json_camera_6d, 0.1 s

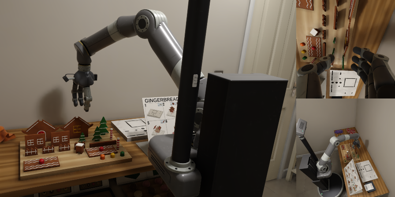R -326 26 1277, -11 94 33, -52 -34 79, 52, tips 0 -46 176, 30 29 178, 0 29 178, -30 29 178. Base. Camera 594, 7 -96 -26
{"arm": {"position": [-0.326, 0.026, 1.277], "rotation": [-0.848, 0.089, -0.523, -0.520, -0.335, 0.786], "gripper": 0.052, "thumb": [0.000, -0.046, 0.176], "index": [0.030, 0.029, 0.178], "middle": [0.000, 0.029, 0.178], "ring": [-0.030, 0.029, 0.178]}, "base": [0.000, 0.000, 0.000]}

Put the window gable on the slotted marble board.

{"arm": {"position": [-0.354, 0.046, 1.282], "rotation": [-0.894, 0.057, -0.445, -0.434, -0.358, 0.827], "gripper": 0.032, "thumb": [0.000, -0.034, 0.176], "index": [0.030, 0.019, 0.178], "middle": [0.000, 0.019, 0.178], "ring": [-0.030, 0.019, 0.178]}, "base": [0.000, 0.000, 0.000]}
